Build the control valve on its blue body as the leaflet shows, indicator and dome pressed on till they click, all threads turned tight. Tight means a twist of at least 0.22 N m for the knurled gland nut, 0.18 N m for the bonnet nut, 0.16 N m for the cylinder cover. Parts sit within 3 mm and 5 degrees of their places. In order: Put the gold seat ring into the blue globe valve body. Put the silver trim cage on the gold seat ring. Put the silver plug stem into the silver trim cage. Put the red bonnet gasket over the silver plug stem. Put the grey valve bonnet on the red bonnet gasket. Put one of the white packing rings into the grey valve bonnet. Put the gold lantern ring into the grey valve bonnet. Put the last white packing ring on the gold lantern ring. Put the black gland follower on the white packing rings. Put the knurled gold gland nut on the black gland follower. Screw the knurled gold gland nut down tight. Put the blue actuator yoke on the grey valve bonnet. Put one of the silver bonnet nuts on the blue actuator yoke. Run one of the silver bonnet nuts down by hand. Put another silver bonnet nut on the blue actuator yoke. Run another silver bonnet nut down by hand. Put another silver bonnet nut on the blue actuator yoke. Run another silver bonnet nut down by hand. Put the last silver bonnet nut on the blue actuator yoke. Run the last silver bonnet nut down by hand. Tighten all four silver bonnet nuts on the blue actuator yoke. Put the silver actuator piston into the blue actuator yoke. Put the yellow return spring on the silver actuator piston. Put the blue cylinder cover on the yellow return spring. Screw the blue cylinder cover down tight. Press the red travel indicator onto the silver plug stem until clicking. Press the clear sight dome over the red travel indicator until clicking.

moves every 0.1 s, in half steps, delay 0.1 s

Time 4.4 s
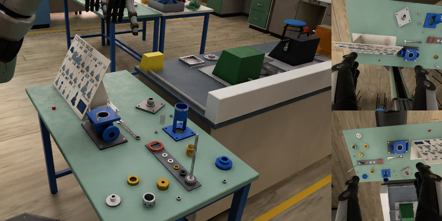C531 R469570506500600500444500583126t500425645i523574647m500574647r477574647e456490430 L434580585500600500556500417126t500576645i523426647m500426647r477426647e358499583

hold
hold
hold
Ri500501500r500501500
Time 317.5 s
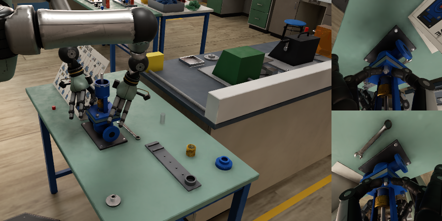C531 R460664523465594499502500400017t500482629i523603629m500516631r477602630e485557457 L433664528533594490529500596017t500519629i523398629m500484631r477397629e382565597

hold
hold
hold
hold
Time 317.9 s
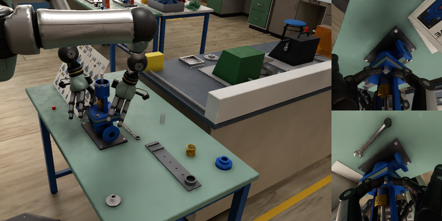C531 R459663523465594500502500400017t500482629i523603629m500516631r477602630e485557457 L433664528532594490529500596017t500519629i523398629m500484631r477397629e382565597

R498500500497472516500t500498500m500502500 L498498496493524486500t500502500m500498500
R498500500495444530500 L498500496487546473500
R498500506495442522500 L496500504489546475500
R498500506497452512500t500498500 L498500504493540486500e449502520
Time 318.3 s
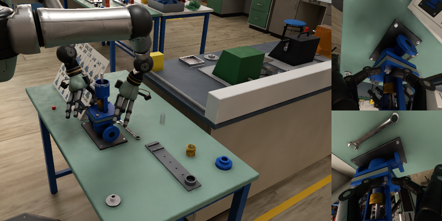C531 R459664522455588487528500404019t500481629i523603629m500518631r477602630e481557465 L433664527540589477549500587019t500519628i523398629m500482630r477397629e372568602

R498498500498466504500 L500500498496530494500t500501501m500499500
R500498496500478500500 L502500494498518498500
R502498494500490500500 L500500494500508500500
hold
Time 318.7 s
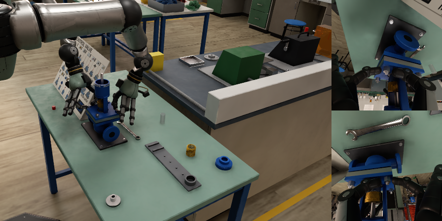C531 R459664523456587476549500413021t500480629i523603629m500518631r477602630e473555478 L433664527538586468565500576020t500520628i523398629m500481631r477397629e365568605

hold
hold
Rt500504500m500496500r500501499 Lt500497501m500503500
Rt500506500m500495500 Lt500495500m500505500
Rm500495500
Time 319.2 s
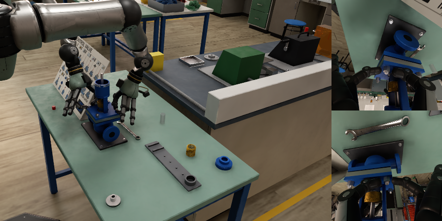C531 R459664523457587475549500413018t500481629i523603629m500517631r477601630e473555478 L433664527538587468565499576019t500519629i523398629m500482631r477397629e365568605

Rt500504500m500495500 Lt500496500m500499500
Rt500503500m500495500 L500500498500500500500m500499500
R498500498t500503500m500500499 Lt500499499i500501501m500506497r500501501
Rt500503498m500493496r500501499 Li500501502r500503503
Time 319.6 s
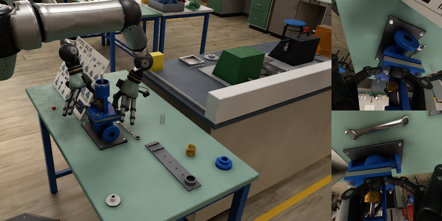C531 R459664523457587475549500413009t500485629i523603629m500512631r477601631e473555478 L433664527538587468565500576014t500515628i523398629m500483631r477397629e365568605

Rt500513491i500497503m500478484r500499501 Li500502502r500505504
Rt500520484i500494505m500467472r500496503 Lt500499499i500503503m500506498
Rt500521483i500492506m500466469r500493506 Lt500498500i500505504m500505499
Ri500493505r500493506 Lt500497499i500505504m500505498r500503502
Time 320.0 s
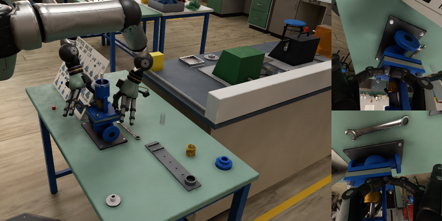C531 R459664523457587475549500413007t500487628i523600631m500511630r477599632e473555478 L433664527538587468565500576009t500515628i523399631m500488629r477401632e365568605

Rt500523481i500494505m500465467r500494505 Lt500497499i500505504m500506498r500504503
Rt500523481i500493504m500465467r500494504 Lt500496498i500505504m500507497r500504503
Ri500493504 Lt500495498i500505504m500508496r500504503
Ri500496503 Lm500509496r500504503
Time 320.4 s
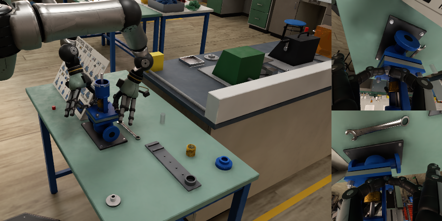C531 R459663523456587475549500413004t500488629i523591638m500510630r477590639e473555478 L433664527538587468565500576007t500514628i523406636m500489629r477405635e365568605

Rt500523480r500496502 Lt500494497m500510495r500504503
Rr500495503 Lm500511495r500504503
Lt500493497m500512494
Rr500495503 Lt500493496i500501500m500513493r500503502
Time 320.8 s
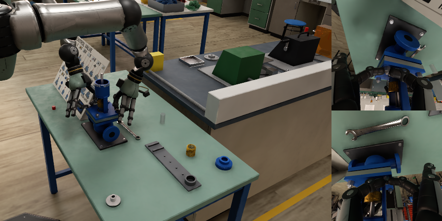C531 R459663523456587475549500413005t500488629i523589640m500510630r477586642e473555478 L433664527538587468565500576007t500514628i523408638m500489629r477410638e365568605

Lt500492496
Li500501500m500515492
Li500502501m500515491
Lt500491495i500501501m500516491r500499499
Lm500517490
Lt500490495
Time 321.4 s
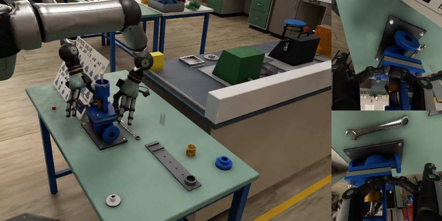C531 R459663523457587475549500413005t500488629i523589640m500511631r477582644e473555478 L433664527538587468565500576007t500514628i523410639m500488630r477411639e365568605

Lt500490494m500518489
Lt500489494m500519488
hold
L500500498500506500500t500488493m500520487
L500500498500518500500
Rm500464465 L500500498500528500500i500501500m500521486r500501501
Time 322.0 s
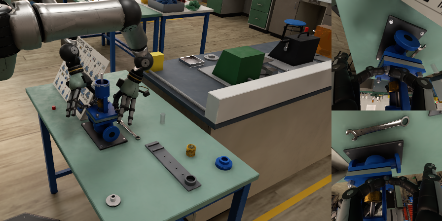C531 R459663523457587475549500413005t500488629i523589640m500511631r477582644e473555478 L433664527537587467567500575007t500514628i523411639m500488630r477411639e365567605

L500502498500530500500t500487492m500522485
L500502498500530500500
L500502498500532500500t500486492i500501501m500523484r500502501
L500502498502526500500m500524483
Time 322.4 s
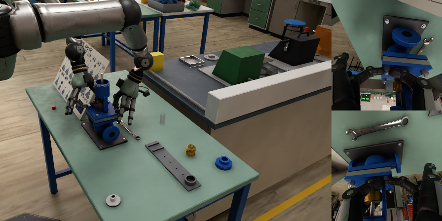C531 R459663523457587475549500413006t500488629i523589640m500511631r477582644e473555478 L432664527528586458583500556007t500513628i523412639m500488630r477411640e366566605

hold
Lt500485491i500502501m500525482r500501501
hold
Lt500484490i500502501m500526480r500501501
R496504496500506500500 L500502498
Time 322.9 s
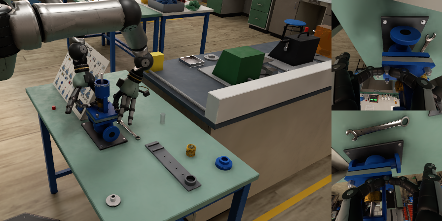C531 R459663523457587475549500413006t500488629i523589640m500511631r477582644e472555478 L432664527524587457587500549007t500513628i523414641m500488630r477413641e368565604

R496504496500522500500 Lt500484489m500528479
R496504496500534500500
R496506496500538500500 L500502498500500500500t500483489i500501501m500529478r500501500
R496506496500538500500
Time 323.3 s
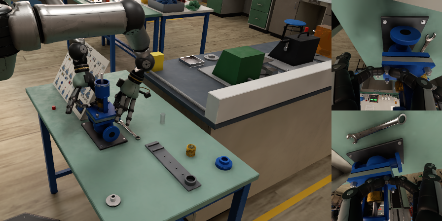C531 R459663523454587482536500407006t500488629i523589640m500511631r477582644e476556473 L432664527524587457587500549007t500513628i523415641m500488630r477414641e368565604

R494506496500538500500 Lt500482488i500502501m500530476r500502501
R494506498500538500500
R494508498500538500500 Lt500481487m500531474r500502501
R494508498500540500500 Li500502501r500502501
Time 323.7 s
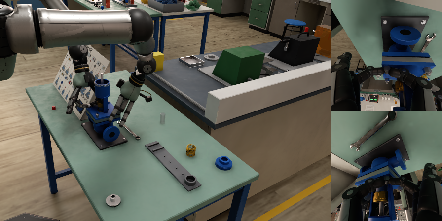C531 R459663523451587495509500400006t500488629i523589640m500511631r477582644e483560461 L432664527524587456587500549007t500513628i523416643m500488630r477416642e368565604

R494508498500538502500
R494508498500538502500 Lt500480486m500532472r500502501
R494508500500540500500
R494508500500532500500 Lt500480485i500502501m500533471r500502501
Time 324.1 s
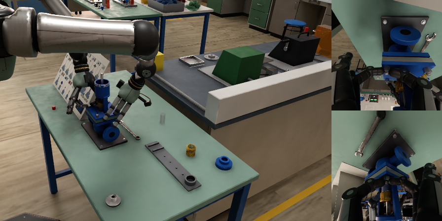C531 R460663523451587510481500402006t500487629i523589640m500512631r477582644e487564449 L432664527524587457587500549007t500513628i523418643m500488630r477417643e368565604

hold
R494508502500506500500 Lt500479484m500534469r500502501
hold
hold
